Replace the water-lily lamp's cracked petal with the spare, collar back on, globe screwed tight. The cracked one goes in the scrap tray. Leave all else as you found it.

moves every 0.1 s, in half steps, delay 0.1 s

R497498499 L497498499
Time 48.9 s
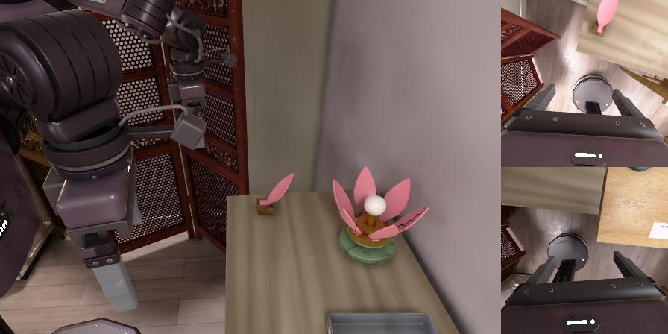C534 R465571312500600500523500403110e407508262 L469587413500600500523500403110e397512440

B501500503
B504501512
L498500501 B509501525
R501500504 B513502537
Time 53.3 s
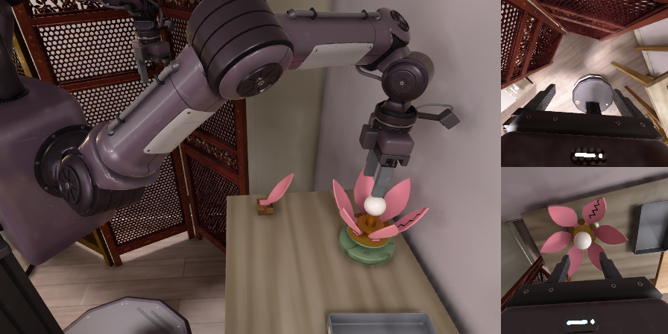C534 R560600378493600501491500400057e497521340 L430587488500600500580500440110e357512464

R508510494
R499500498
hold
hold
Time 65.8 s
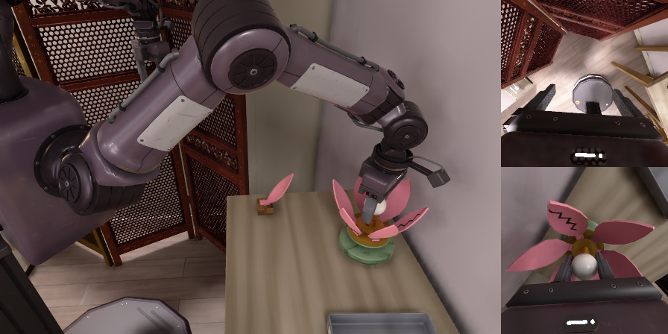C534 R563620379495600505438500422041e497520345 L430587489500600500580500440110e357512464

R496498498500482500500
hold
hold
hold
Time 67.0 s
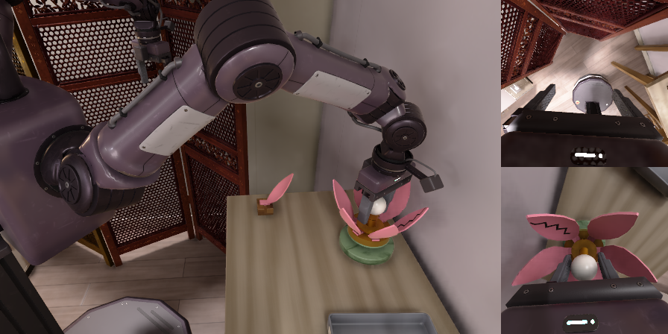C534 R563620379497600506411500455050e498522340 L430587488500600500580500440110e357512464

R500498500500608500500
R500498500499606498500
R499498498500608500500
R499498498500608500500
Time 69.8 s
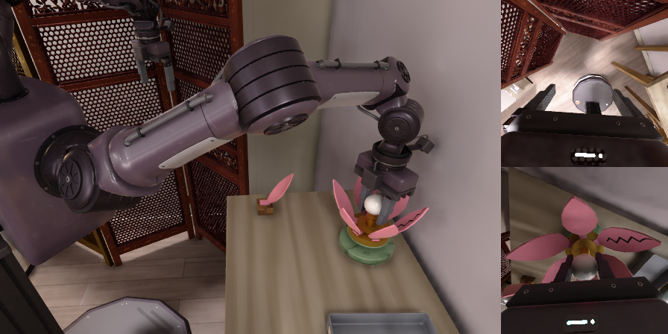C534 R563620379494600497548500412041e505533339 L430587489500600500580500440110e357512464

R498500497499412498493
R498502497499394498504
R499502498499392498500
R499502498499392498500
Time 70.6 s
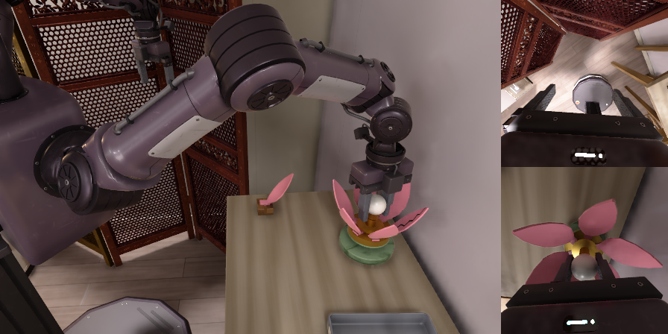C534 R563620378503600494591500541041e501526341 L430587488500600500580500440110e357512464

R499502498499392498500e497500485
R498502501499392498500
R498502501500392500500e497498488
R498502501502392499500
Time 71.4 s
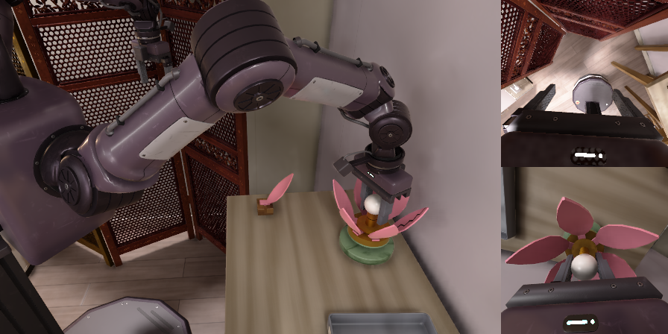C534 R564620379506600503451500587041e498524336 L430587489500600500580500440110e357512464

R496502501500392500500e500500507
R494502499500392500500e505506504
R494502499500390500500e507504510
R494502499500390500500e506502516
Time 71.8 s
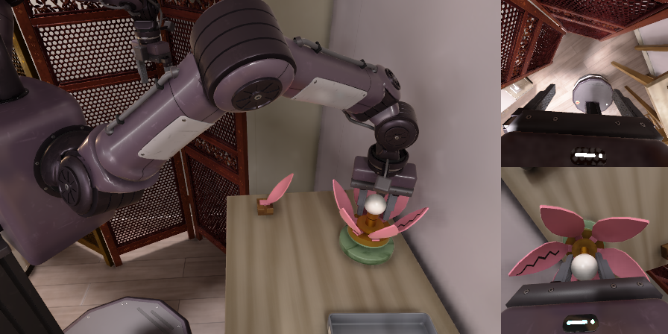C534 R563620379502600507402500522041e498523336 L430587489500600500580500440110e357512464

R496502498500392500500e506502520
R496502498500392500500
R496502498500394500500
R495500496500400500500e497490538
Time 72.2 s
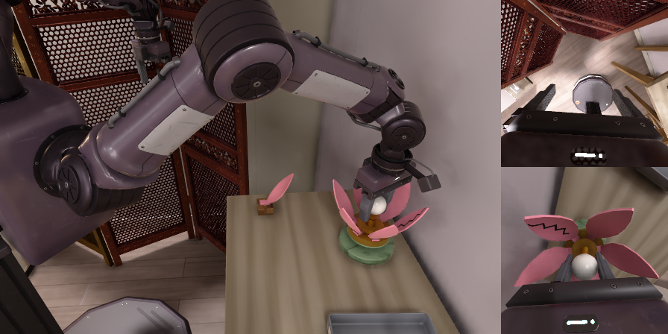C534 R563620379496600506418500442041e498522340 L430587488500600500580500440110e357512464

R496498498500414500500
R496494498500450500500
R496490498500484500500
hold
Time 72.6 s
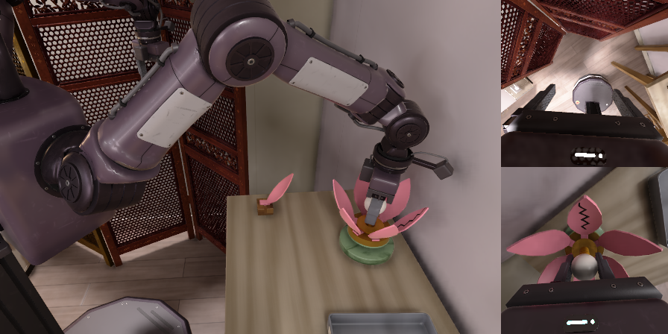C534 R563620379494600503457500410041e496520347 L430587489500600500580500440110e357512464

hold
R496490498500500500510
R497490499500500500509
hold
hold
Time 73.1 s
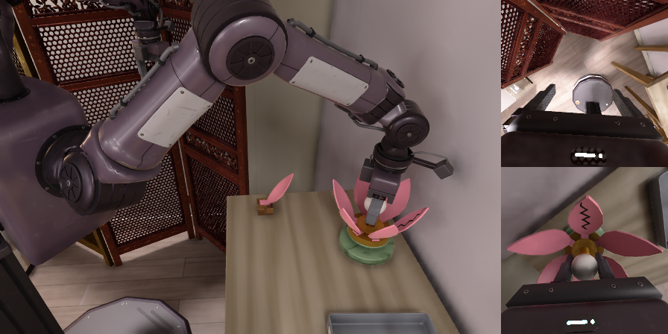C534 R563620379494600503458500409042e496519347 L430587489500600500580500440110e356512464

hold
R497498499
R497500499500508500500
R498500501500546500500
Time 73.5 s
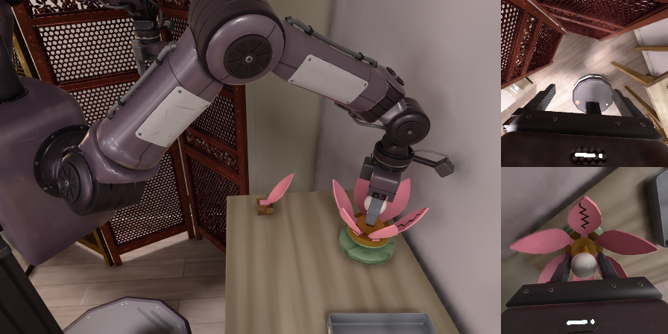C534 R563619379494600503457500410050e496519347 L430587488500600500580500440110e357512464

R498498501500588500500
R499498498500606500500
R499498498500606500500
R498498501500608500500
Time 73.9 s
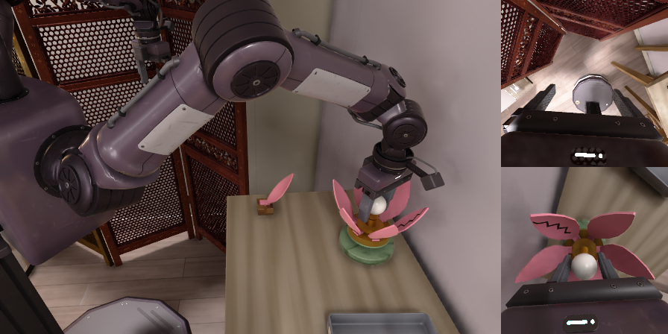C534 R563619379497600507411500455050e497522340 L430587488500600500580500440110e357512464

R498500501500608500500
R500500500500606500500
R499498498500608500500
R499498498500608500500
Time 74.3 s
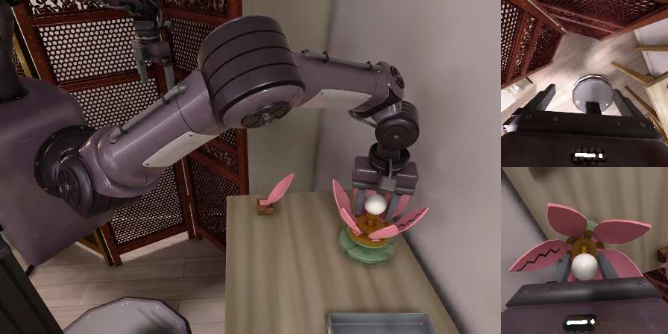C534 R563619379503600507407500536050e500527333 L430587488500600500580500440110e357512464

R499498498500608500500
R499500498500608500500
R498500497500608500500
R498498497500606500500
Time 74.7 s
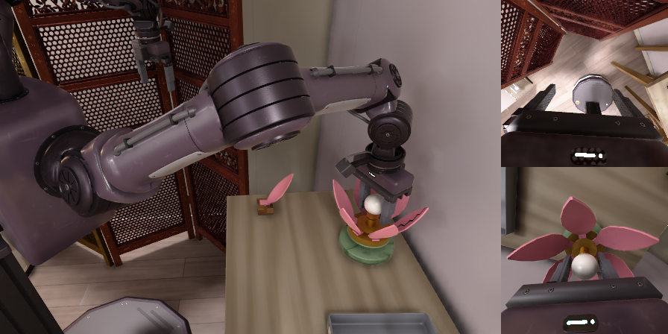C534 R564620379507600503464500593050e502532329 L430587488500600500580500440110e357512464

R496498498500604500500e509504518
R496500498500586500500
R497498499500562500493e501490523
R496498498500534500500
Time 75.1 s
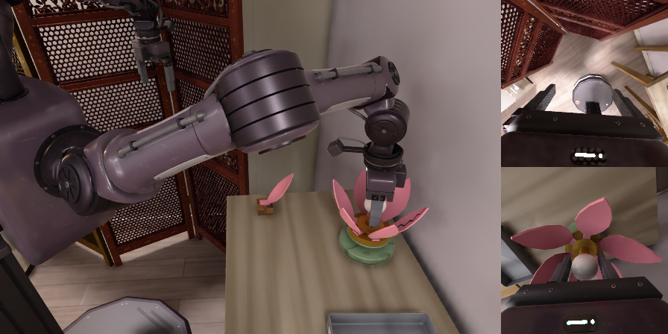C534 R564620379507600498534499594050e504534330 L430587489500600500580500440110e357512464

hold
hold
R499498498500500500500
R497498499500500500493
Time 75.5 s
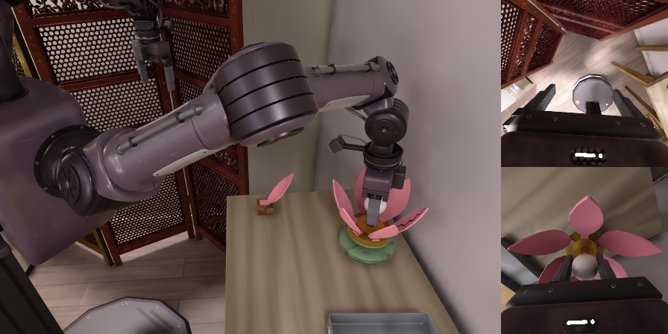C534 R563620379507600498542499591043e503532332 L430587488500600500580500440110e357512464

hold
hold
R496498498500492500493
R497500499500454500500
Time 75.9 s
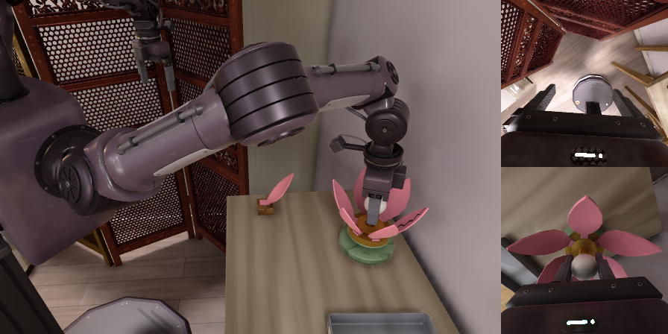C534 R564620379507600497542500591041e503532332 L430587489500600500580500440110e357512464

R497500499499414498500
R497502499499394498500
R497502499500390500500
R496502501499392498500
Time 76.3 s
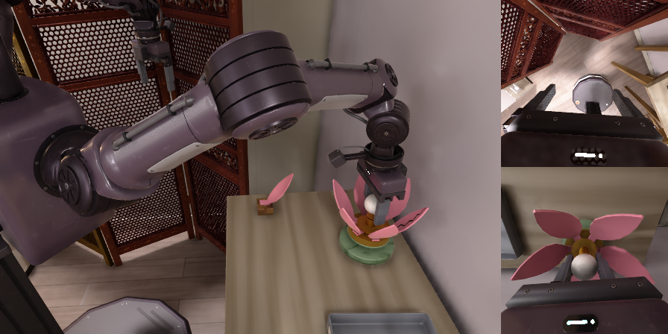C534 R564620379507600502478500598041e501530331 L430587488500600500580500440110e357512464

R496502501499392498500
R494502499499392498500
R494502499499392498500
R494502499499390498500e498488526
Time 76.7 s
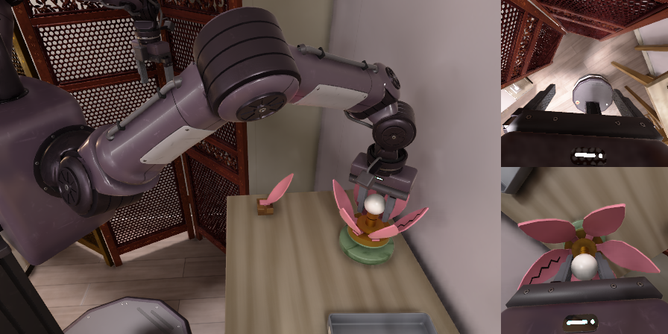C534 R563620379503600507413500550041e499525334 L430587488500600500580500440110e357512464

R494502499499390498500e503498519
R495502496499392498500e506502520
R495502496499392498500e506500523
R495502496499392498500
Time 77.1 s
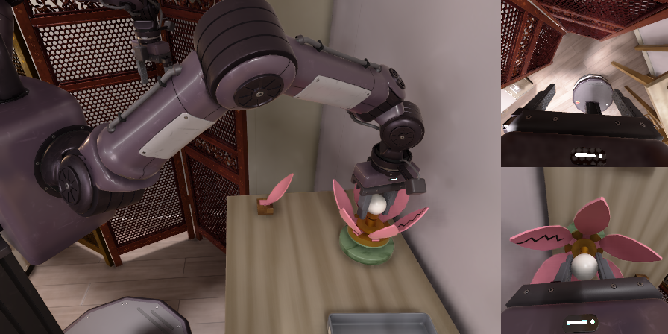C534 R563620379497600507405500469041e498523338 L430587489500600500580500440110e357512464

R496502498499394498500
R496502498500414500500
R496500498500438500500
R496496498500464500500
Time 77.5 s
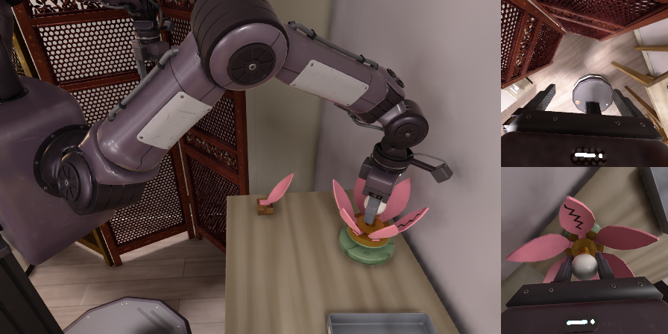C534 R563620379494600504448500414041e497520345 L430587489500600500580500440110e357512464

R496492498
R497490499
hold
hold
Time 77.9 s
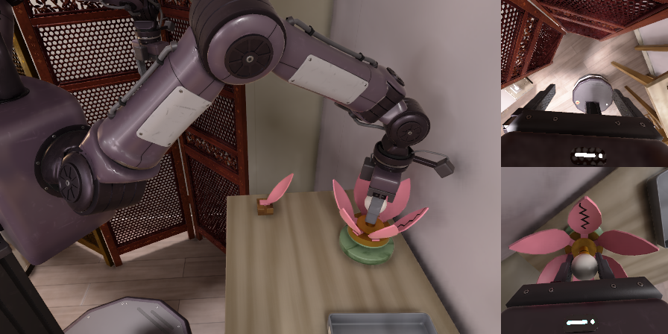C534 R563619379494600503458500409041e496519347 L430587488500600500580500440110e357512464

hold
R497478499
R495456496500502500500
R482432488500510500500e474478486
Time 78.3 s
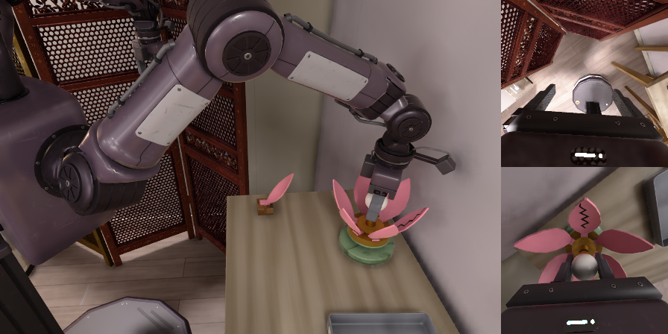C534 R563616379494600503457500410041e495518347 L430587488500600500580500440110e357512464

R469420475500520500500e465474466
R448432455500536500500e458476441
R433456439500550500500e458490412
R425480430500554500500e466514388
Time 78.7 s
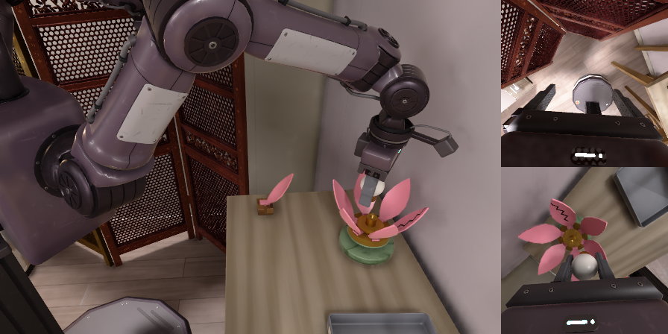C534 R554601371495600505439501421041e487512338 L430587489500600500580500440110e356512464

R423500428498556501500e472536379
R427526433498554501500e472544393
R434550441498548501500
R450574457498536501500
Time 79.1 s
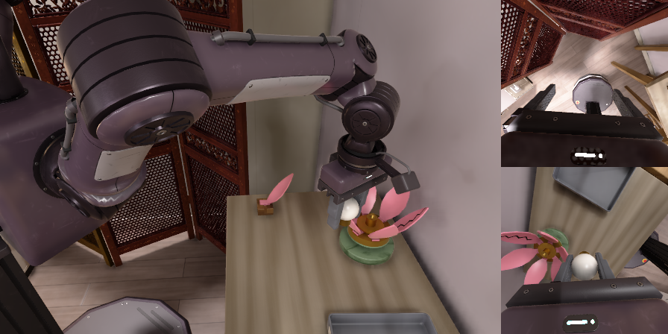C534 R539604356498600507412501452041e478519312 L430587488500600500580500440110e357512464

R466590474500522500500
R482600488500510500500
R492600496500504500500
R497588499
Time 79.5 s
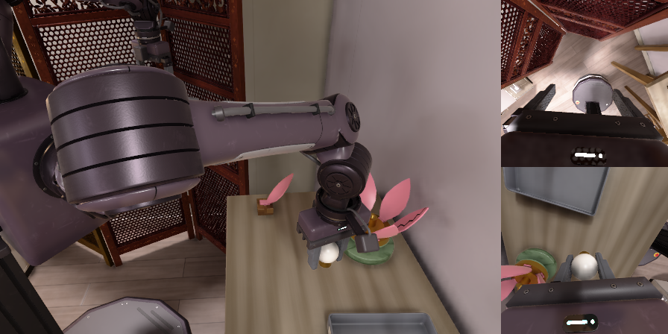C534 R533625351498600507406500466041e478528302 L430587488500600500580500440110e357512464

R497570499
R497546499
R497526499
R497516499
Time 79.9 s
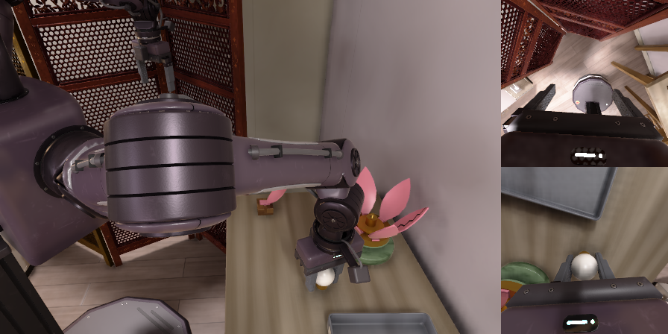C534 R533640351498600507406500466041e484534302 L430587488500600500580500440110e357512464

R498514501500500500515
R497508499
hold
hold
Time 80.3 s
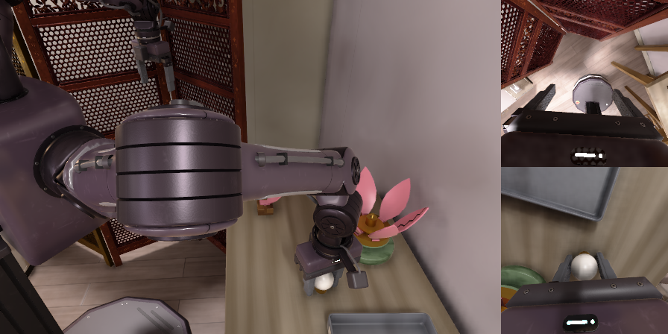C534 R532642351498600507406500466052e486535302 L430587488500600500580500440110e357512464

hold
hold
R498478501500500500493
R498456501
R497430499
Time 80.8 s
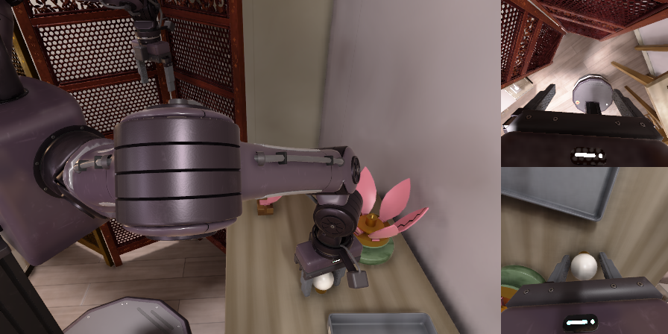C534 R533641351498600507406500466056e485534302 L430587488500600500580500440110e357512464

R497406499
R497396499
R502396503500500500493
R514400514500498500500
